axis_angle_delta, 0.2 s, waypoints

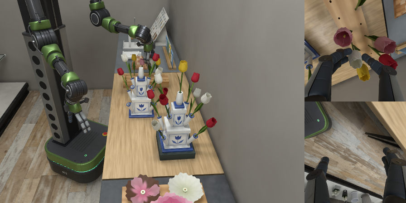R 406 -394 80, 12 -5 -99, 95 -27 13, 126, tips 0 -75 146, 12 74 147, -12 74 147. L 511 237 192, 2 11 -99, 3 99 11, 27, tips 0 24 146, 12 -16 147, -12 -23 147. Base. Camera 1113 -1084 873, -33 75 -57, 91 41 2

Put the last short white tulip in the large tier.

right index: 0.0 0.0 0.0; middle: 0.0 0.0 0.0
left position: 0.0 0.0 0.1; gripper: 2.1; thumb: 0.0 -0.4 -0.1; index: 0.0 -0.1 -0.1; middle: 0.0 0.4 -0.1
base: 0.0 0.0 0.0
